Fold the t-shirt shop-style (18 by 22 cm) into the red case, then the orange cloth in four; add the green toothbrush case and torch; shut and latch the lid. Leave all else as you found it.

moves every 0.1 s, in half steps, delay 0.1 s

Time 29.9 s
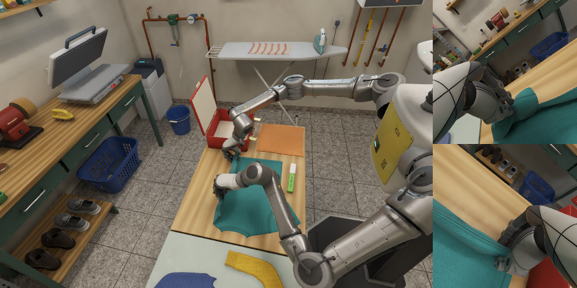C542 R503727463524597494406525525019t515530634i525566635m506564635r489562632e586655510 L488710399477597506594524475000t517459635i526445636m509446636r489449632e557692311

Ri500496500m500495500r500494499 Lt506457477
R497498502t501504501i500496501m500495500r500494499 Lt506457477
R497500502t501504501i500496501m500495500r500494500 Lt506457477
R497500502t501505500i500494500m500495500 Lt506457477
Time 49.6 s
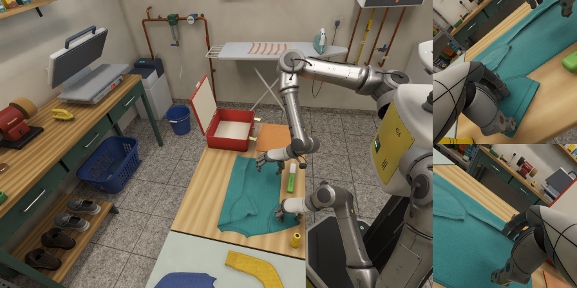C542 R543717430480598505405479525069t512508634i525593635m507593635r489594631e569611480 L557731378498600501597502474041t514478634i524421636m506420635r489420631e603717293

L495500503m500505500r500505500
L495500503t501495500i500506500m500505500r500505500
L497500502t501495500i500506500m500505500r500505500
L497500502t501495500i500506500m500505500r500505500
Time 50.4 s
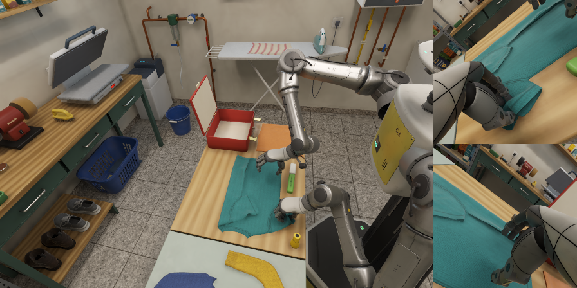C542 R543717430480598505405479525069t512508634i525593635m507593635r489594631e569611480 L555731379498600501597502474016t516467635i525436636m506433636r489433632e601716294

L497500502t501495500i500507499m500505500r500506500
L497500502t501495500i500508499m500505500r500506500
L497500502t501495500i500507499m500505500r500506500
L497500502t501495500i500506499m500506500r500506500
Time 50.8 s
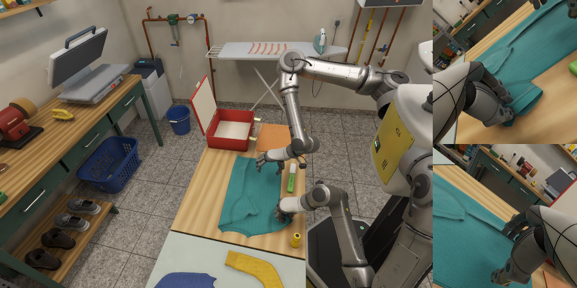C542 R543717430480598505405479525069t512508634i525593635m507593635r489594631e569611480 L554731379498600501597502474003t517461635i525444636m506439636r489440632e600716294

Lt501494500m500506500r500506500
Lt501493500m500506500r500506500
Lt501496499i499502499
Lt501489496i498507497m500504498
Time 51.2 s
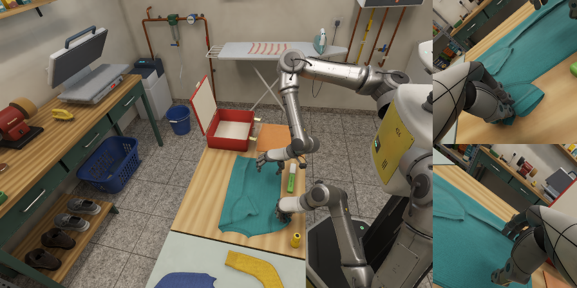C542 R543717430480598505405479525069t512508634i525593635m507593635r489594631e569611480 L553731380498600501597502474000t517460636i526446636m506444636r489447632e600716294

Lt502481494i497510496m500506497
Lt503476492i497511496m499506497
Lt503476492
Lt503477492m499506497
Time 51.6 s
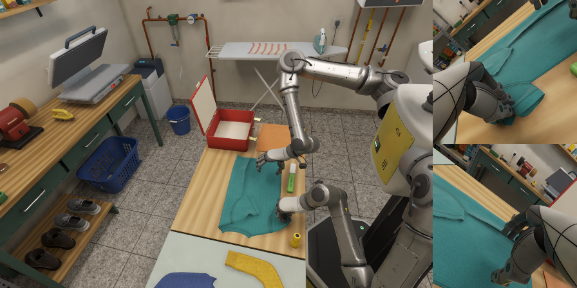C542 R543717430480598505405479525069t512508634i525593635m507593635r489594631e569611480 L553731380498600501597502474000t517459636i525447635m506446636r489449632e600716294

Lt503478492
Lt503478492
L500498500t503478492
L498490501t503478492
L497482502499500498500t503478492
L492470505497500495500t503478492
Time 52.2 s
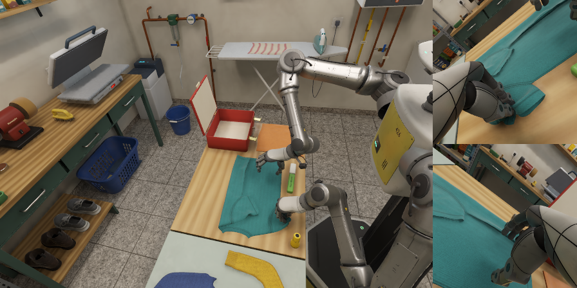C542 R543717430480598505405479525069t512508634i525593635m507593635r489594631e569611480 L553730380498600501597502474000t517459636i526447636m506446636r489449632e599716295

L487460506497500492500t503478492
L483458506498500494500t503478492
L480460506498500494500t503478492e454486524
L480464506497500492500t503478492
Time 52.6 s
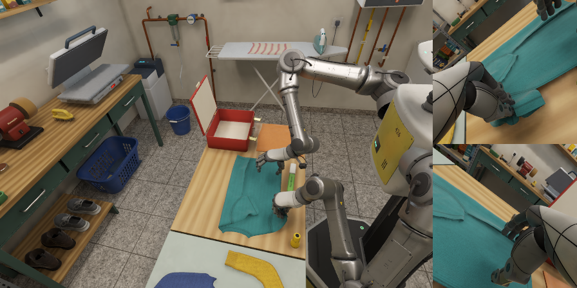C542 R543717430480598505405479525069t512508634i525593635m507593635r489594631e569611480 L549723381503600500597497474000t517459636i526447636m506446636r489449632e592715299

L478466507497500492500t503478492
L473466510497500492500t503478492
L469466510497500492500t503478492
L467470511497500492500t503478492
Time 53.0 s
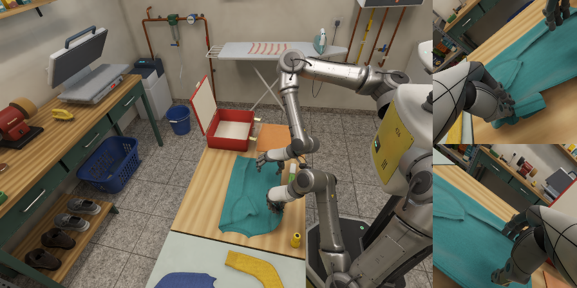C542 R543717430480598505405479525069t512508634i525593635m507593635r489594631e569611480 L544716382509600498596491474000t517459636i526447636m506446636r489449632e583712305

L464476511498500494500t503478492
L464482511497500495500t503478492
L464484511496500493500t503478492e456468509
L463488512497500492500t503478492e449456494
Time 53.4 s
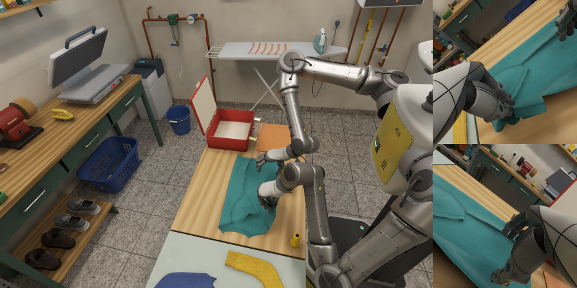C542 R543717430480598505405479525069t512508634i525593635m507593635r489594631e569611480 L536712384515599496595485474000t517458636i526447636m506446636r489449632e575709310

L461490510498500494500t503478492e450454489
L468494509500500496500t503478492e462462493
L477494508500500496500t503478492e473472495
L489496505t503478492e486484497
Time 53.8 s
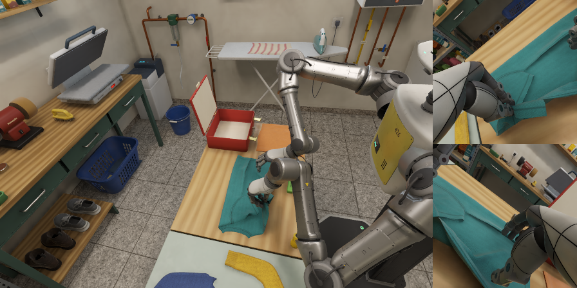C542 R543717430480598505405479525069t512508634i525593635m507593635r489594631e569611480 L529710386520598494595480474000t517458636i526447636m506446636r489449632e565700309

Lt503478492
Lt503478492
Lt503478492
Lt503478492
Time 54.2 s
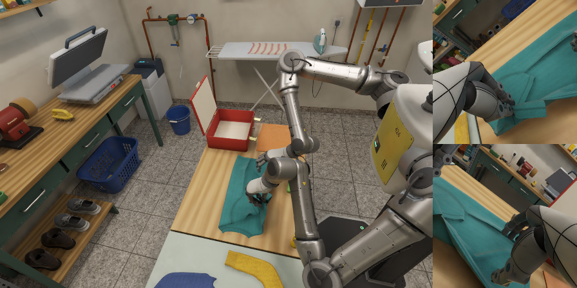C542 R543717430480598505405479525069t512508634i525593635m507593635r489594631e569611480 L528710386520598494594479474000t517458636i526447636m506446636r489449632e564698309

Lt503478492
Lt503478492
L504498502t503478492
Lt503478492
Lt503478492
Lt503478492
Lt503478492
Lt503478492
Lt503478492
R502498496t500498500i500503500m500503500r500502500 Lt503478492
R505500490t500497500i500504500r500503500 Lt503478492
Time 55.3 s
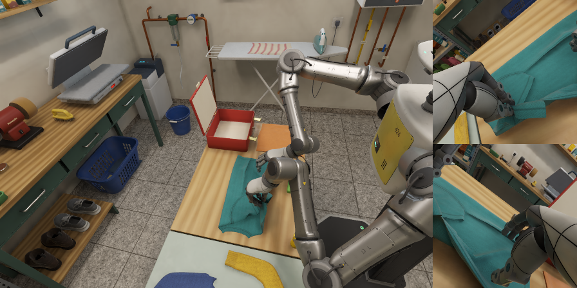C542 R543717430480598505405479525069t512508634i525593635m507593635r489594631e569611480 L528710387520598494594479474000t517458636i526447636m506446636r489449632e564698309

R508500479501500502500 Lt503478492
R510502470 Lt503478492
R511504465500500504500 Lt503478492
R509508466 Lt503478492
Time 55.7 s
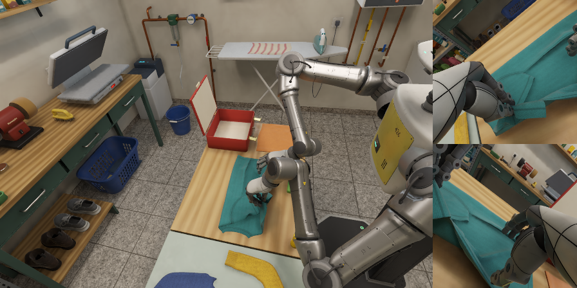C542 R544717426479598506406479525075t511505634i525597635m507596635r489597631e567612476 L528710387520598494594479474000t517458636i526447636m506446636r489449632e564698309

R507510470 Lt503478492
R504512476501500502500 Lt503478492
R502514480 Lt503478492
R497522483 Lt503478492
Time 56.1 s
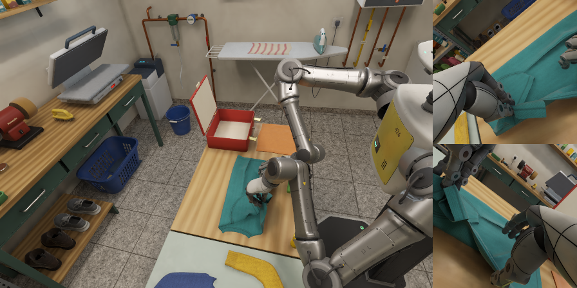C542 R545720419478597506406477525075t511505634i525597635m507596635r489597631e565616469 L528710387520598494594479474000t517458636i526447636m506446636r489449632e564698309

R496530486 Lt503478492
R498534489 Lt503478492
R497530492499500503500 Lt503478492
R492518495 Lt503478492
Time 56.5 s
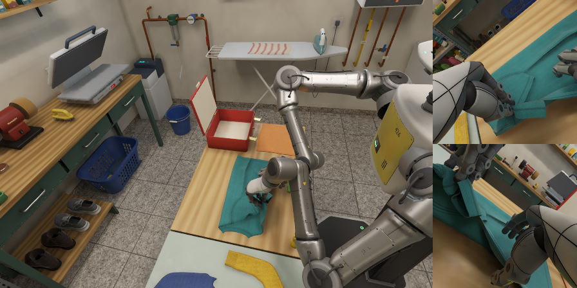C542 R544726416477597506406477525075t511505634i525597635m507596635r489597631e564622465 L528710387520598494594479474000t517458636i526447636m506446636r489449632e564698309

R487508501 Lt503478492
R475502509 Lt503478492
R466500514 Lt503478492
R466498517 Lt503478492
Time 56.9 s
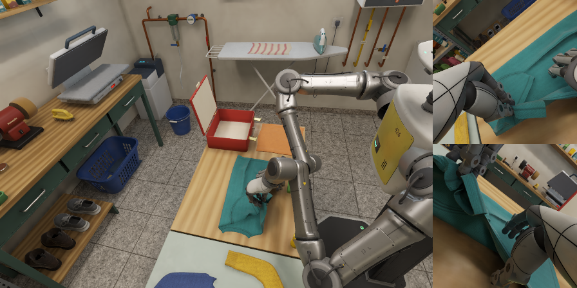C542 R540729416477597506406476525075t511505634i525597635m507596635r489597631e564625465 L528710386520598494594479474000t517458636i526447636m506446636r489449632e564698309

R471498518 Lt503478492
R484498520 Lt503478492
R493498523500500500500 Lt503478492
R500498531 Lt503478492
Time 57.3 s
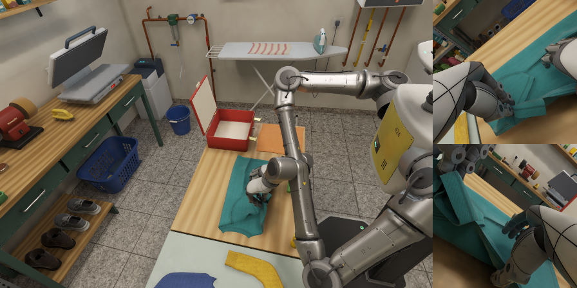C542 R534729419477597506406476525076t511505634i525597635m507596635r489597631e564623468 L528710387520598494594479474000t517458636i526447636m506446636r489449632e564698309

R505496535 Lt503478492
R508496540 Lt503478492
R511496540 Lt503478492
R512498542 Lt503478492
